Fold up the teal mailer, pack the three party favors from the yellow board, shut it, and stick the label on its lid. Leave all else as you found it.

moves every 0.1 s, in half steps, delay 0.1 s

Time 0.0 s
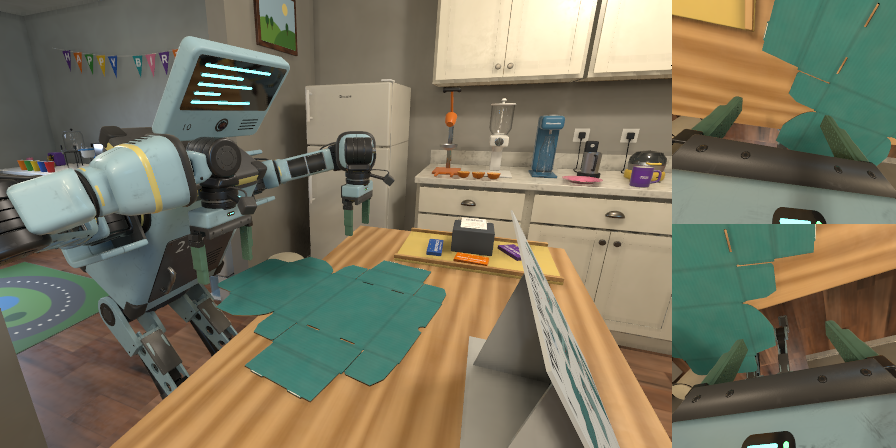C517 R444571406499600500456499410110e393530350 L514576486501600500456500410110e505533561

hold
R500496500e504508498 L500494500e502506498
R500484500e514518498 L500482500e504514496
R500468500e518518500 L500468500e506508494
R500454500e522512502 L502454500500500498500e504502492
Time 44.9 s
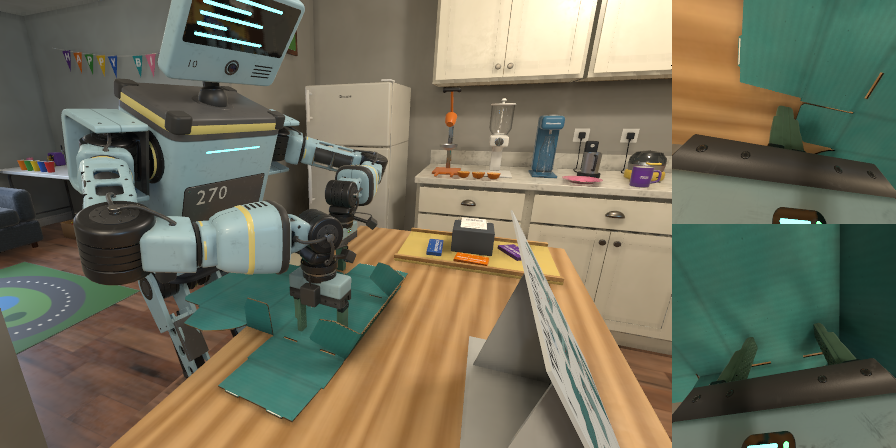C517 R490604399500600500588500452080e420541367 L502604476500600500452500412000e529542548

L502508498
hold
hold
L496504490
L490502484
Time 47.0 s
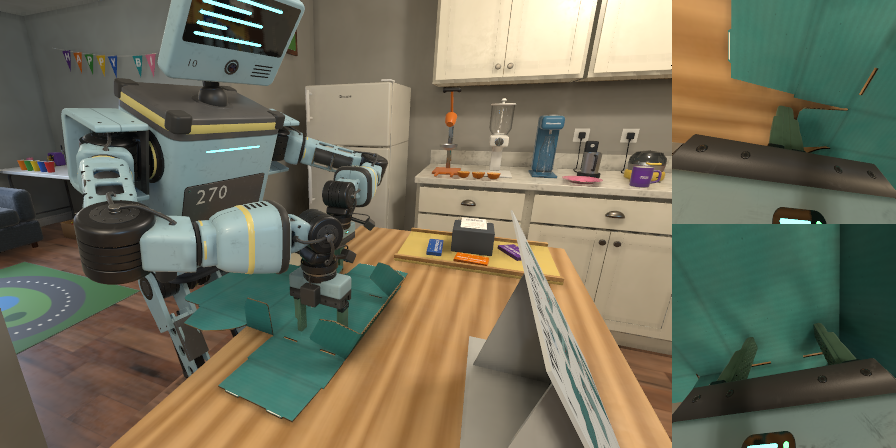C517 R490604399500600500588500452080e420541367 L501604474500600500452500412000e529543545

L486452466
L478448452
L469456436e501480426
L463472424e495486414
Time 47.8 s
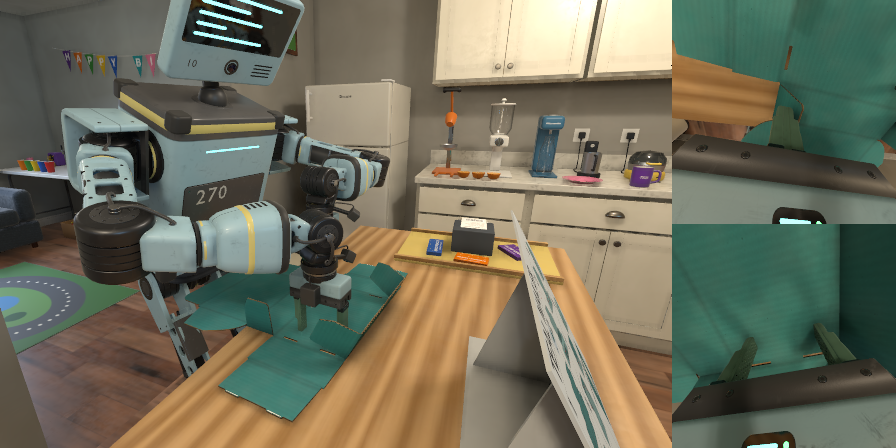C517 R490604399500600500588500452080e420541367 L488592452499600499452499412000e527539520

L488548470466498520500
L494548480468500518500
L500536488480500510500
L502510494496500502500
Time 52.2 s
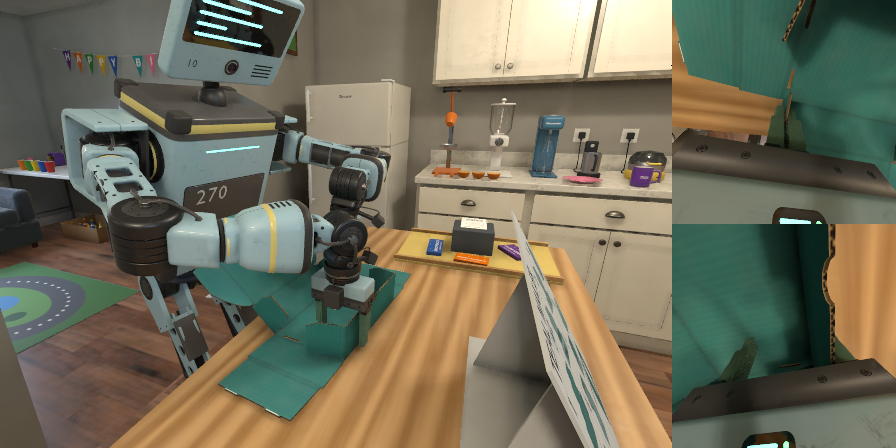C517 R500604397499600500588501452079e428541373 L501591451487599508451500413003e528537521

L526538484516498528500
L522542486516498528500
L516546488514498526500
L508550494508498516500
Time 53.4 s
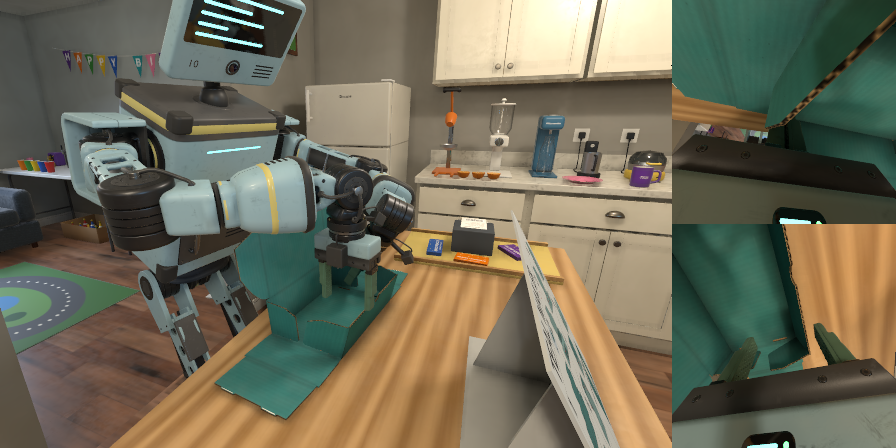C517 R502581393500600500582500443080e429530370 L507599447457588523453500412002e523544511

R447482428500562500460e438490460
R437500417502564502460e428496457
R437500417502566500460e424498461
R437502419500566500469e426502467
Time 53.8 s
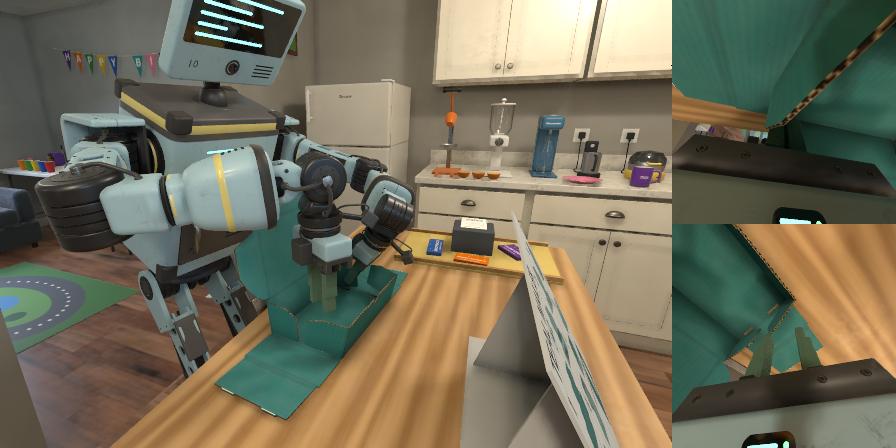C517 R490576378500600500548500412024e417527362 L507599447458588523453500412002e523544511

R437502419500566502500e428500473
R435512423502564502500e430504477
R437524429500564500500e430508481
R442550448500566502500e440518490
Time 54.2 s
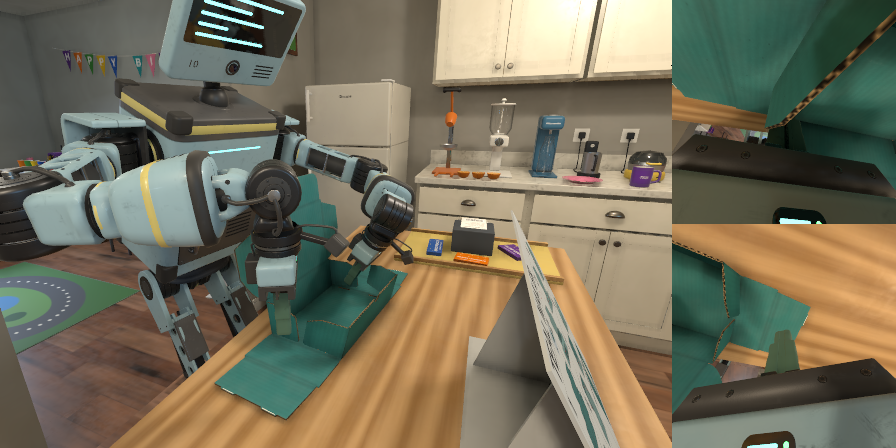C517 R476578361500600500501500400000e401527356 L507599447458588523453500412002e523544511

R452574464500564502500e452530496
R460590476500554500500e460532498
R466592484500542500500
R480576490500524500500
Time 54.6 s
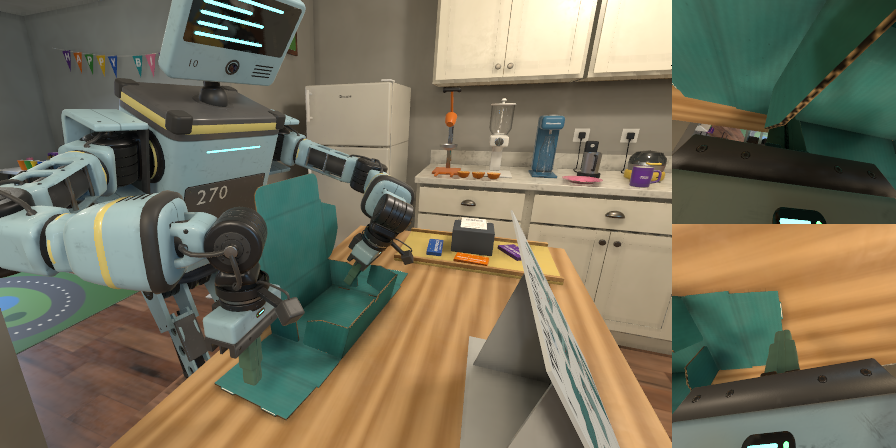C517 R466594354500600500458500409000e390533354 L507599447458588523453500412002e523543511

R492558494
R500536498
R500520500
R500510500
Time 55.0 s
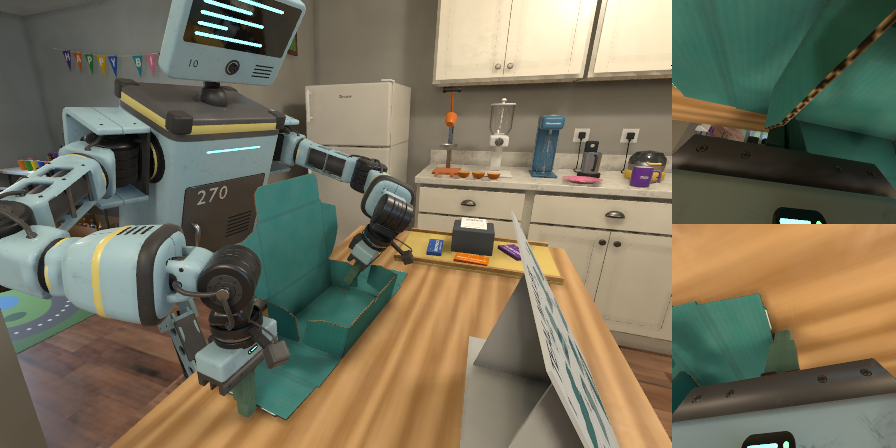C517 R464604353500600500452500412000e388538355 L507599447458588523453500412002e523544511

R500508500
R500508500
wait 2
R494506512 L492522504502502502500
R490504522 L492522504502504504500
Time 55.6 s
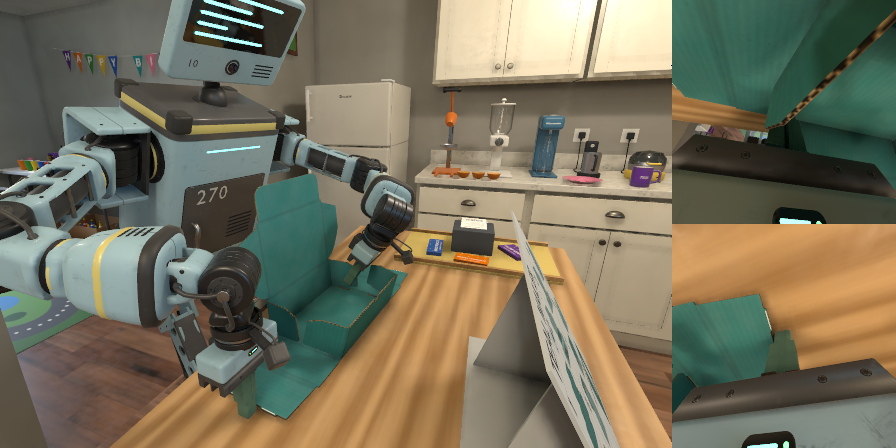C517 R464605353500600500452500412000e388538355 L507599447458588523453500412002e523543511

R494504522 L492522504504506508500
R500502512 L492522506506504510500
R504490510
R506474512
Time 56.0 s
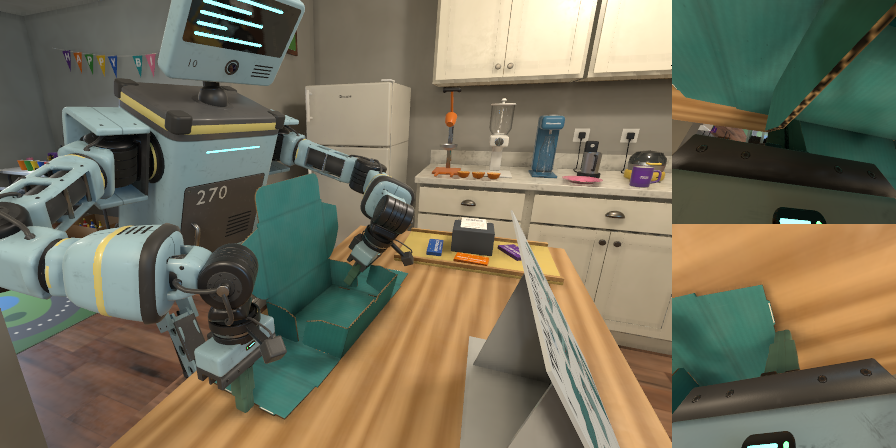C517 R462605356500600499452499412000e386538355 L507599447458587524451500413002e523544510

R512458516
R516450522
R524446536
R528448542e522478498
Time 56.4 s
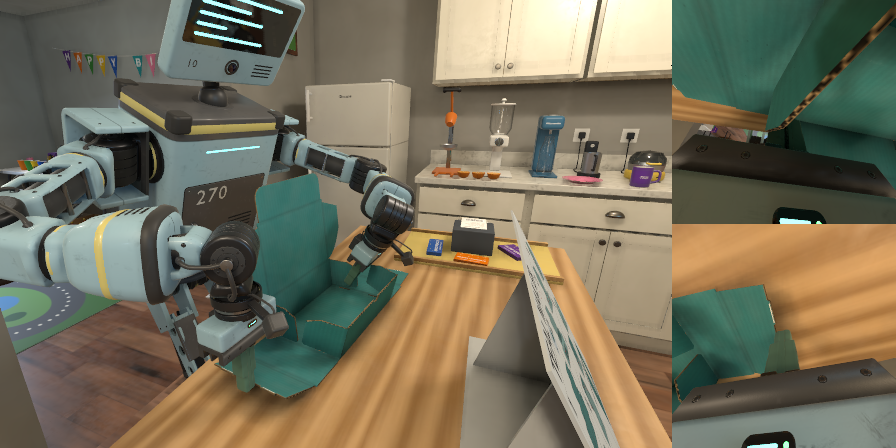C517 R463596358500600499452499412000e387536355 L507599447458587524451500413002e523544510

R510462512502500498500
R488484474502502498500
R476530454506502496500
R478572456512502494500
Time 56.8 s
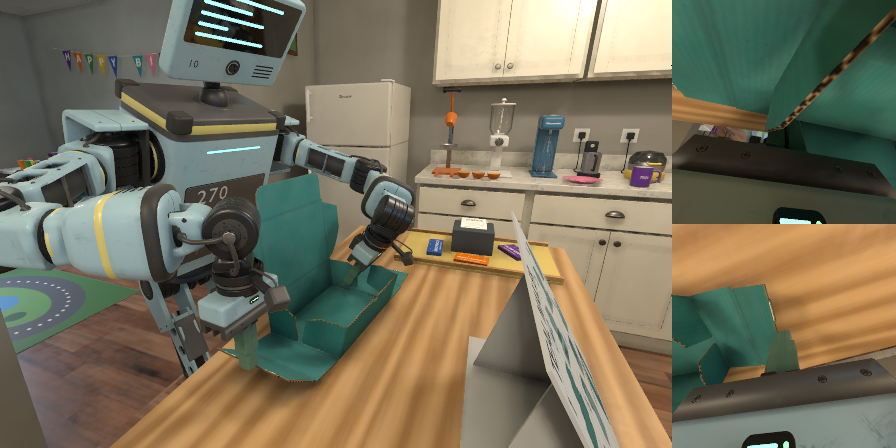C517 R464589358501600500451501413000e387532354 L507599448457587524451500413002e523544510

R488578474516500492500
R500556494518500490500
R512524514520500488500
R518498526520500488500
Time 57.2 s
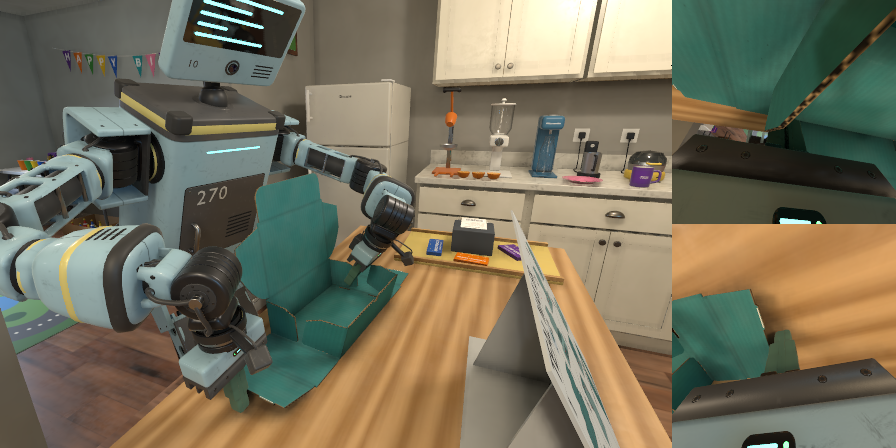C517 R461603354507599513451514414000e382538355 L507599448457587524451500413002e523544510

R526474534520500488500
R530460540520500488500
R542458552520498488500e512494500
R548466560520498490500e524498500
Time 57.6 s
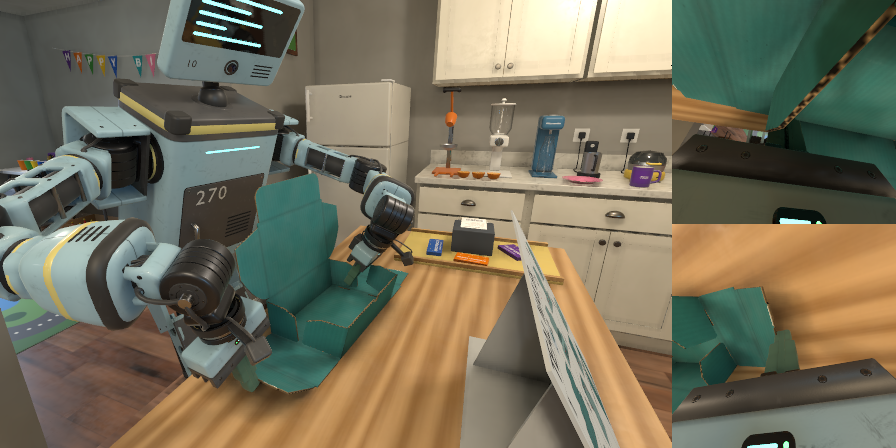C517 R465598359514596524452528417000e381538355 L507599447458587524451501413002e523544510

R544470554520496496500e532502502
R538470548522494500516e536504504
R536472544526492498500
R528478538528492498536
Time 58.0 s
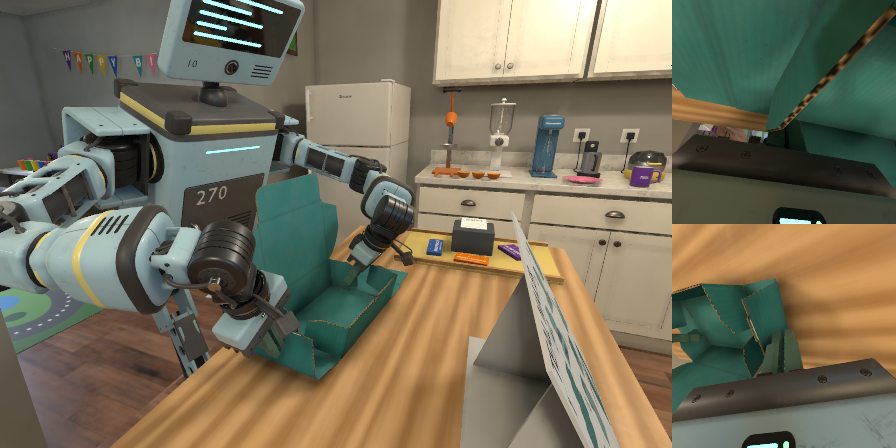C517 R474590371517590541456544422011e387538355 L507599447457587524451500413002e523544510

R520484532528494498500
R514490530526492500532
R508496532526492500500
R506500536526490498512
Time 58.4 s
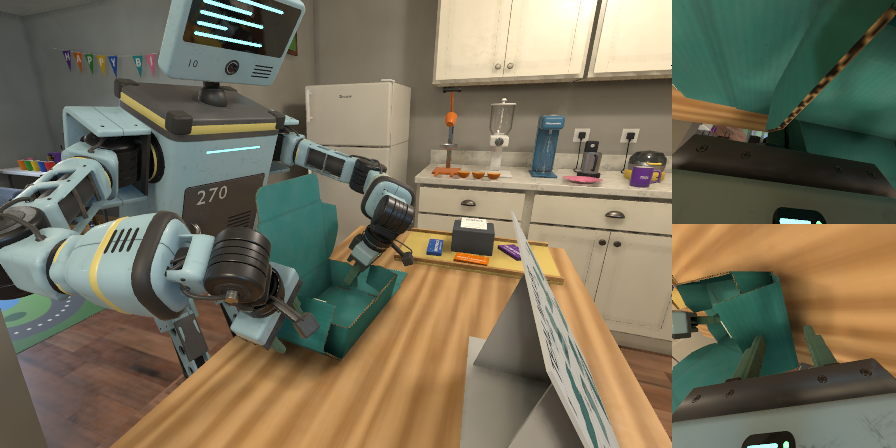C517 R477586378515580558460559430061e393540356 L507599447457587524451500413002e523544510

R506504542524490500500
R506500546520488506500
R504498546510486512500
R504496546502486516500
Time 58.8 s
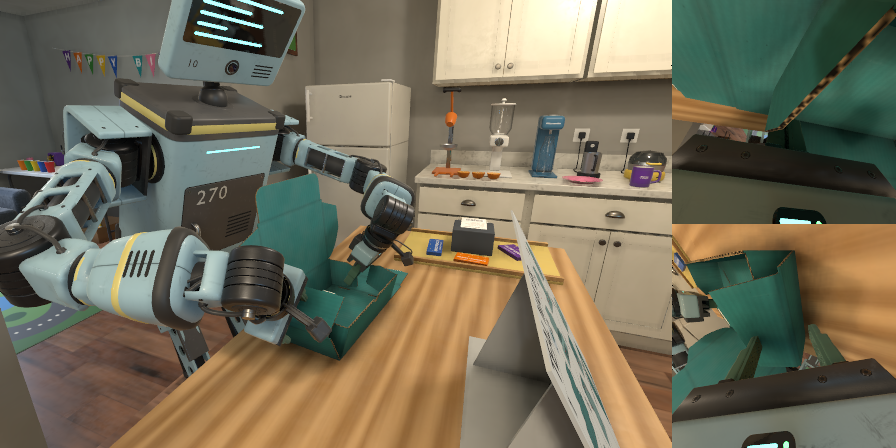C517 R478586387509569572464569437066e397544358 L507599447457587524451500413002e523544510

R502496542494488520500
R502498538486488524494
R500506532468490534500e560468512
R498514526452492544497e574458519
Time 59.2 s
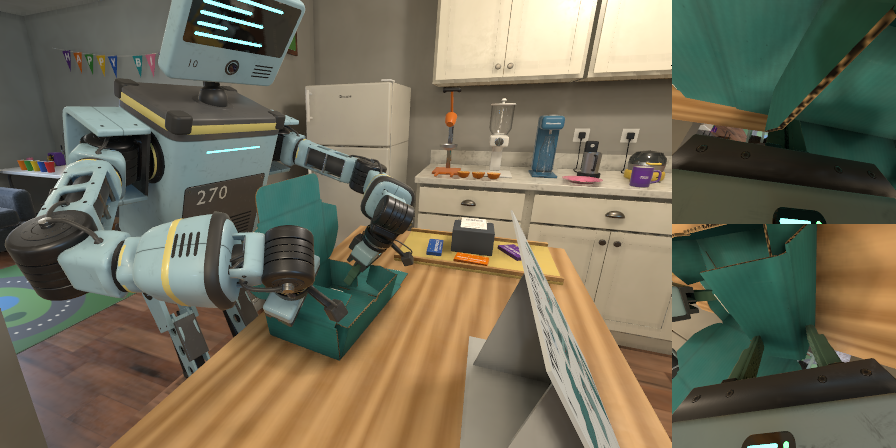C517 R478585396491574566459558429060e405543360 L507599447457587524451500413002e523544510

R498522516444494546500
R496530508446496544500
R494538504456498534500
R492550500470498524500
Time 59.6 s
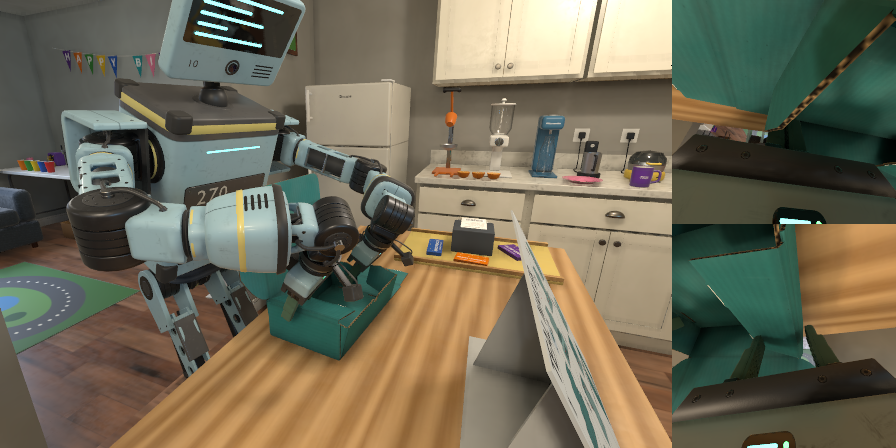C517 R478588399463587533451512414057e421535366 L507599447457587524451500413002e523544510

R488556488484500512500
R482568478492500506475 L492520504
R478572474
R476570470490502508460
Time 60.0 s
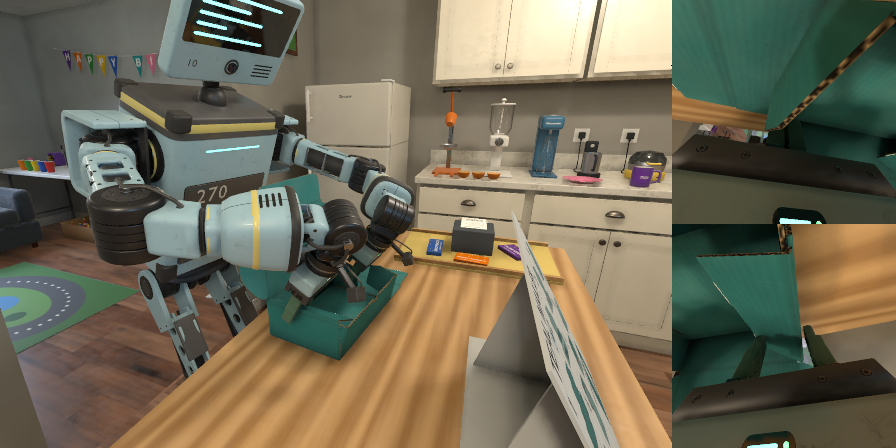C517 R478590399460587529452506413050e425535369 L507599448457587524451500413002e522544509

R504502494500500500503 L504504494502500500500
hold
L504504496
L500504500500500502500
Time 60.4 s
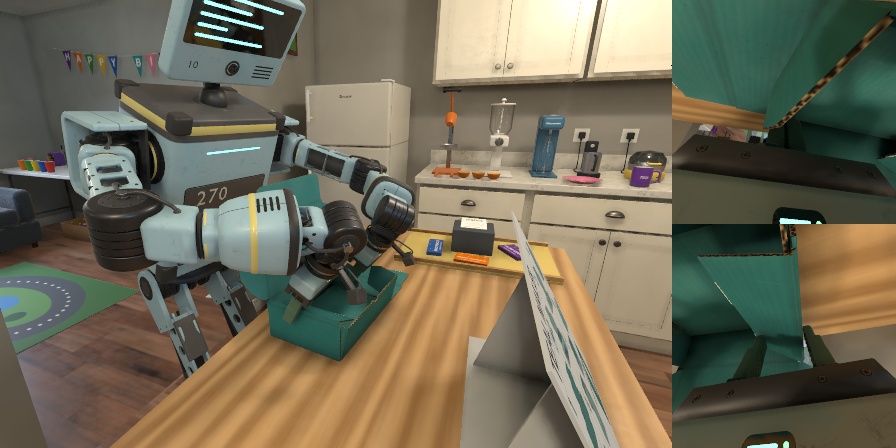C517 R478590398460586531452509413052e424536368 L507599447458587524451501413002e523544509

hold
hold
L498506502500500502507
L496510504500502504500
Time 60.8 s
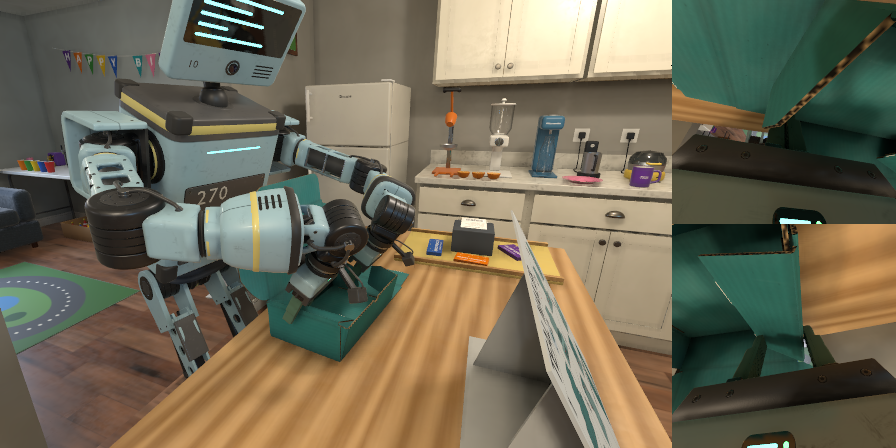C517 R478590398460587529452507413052e425536368 L507599447458587524451500413002e522544509

L494514504
L492520506502502504500
L488526508
L486532508
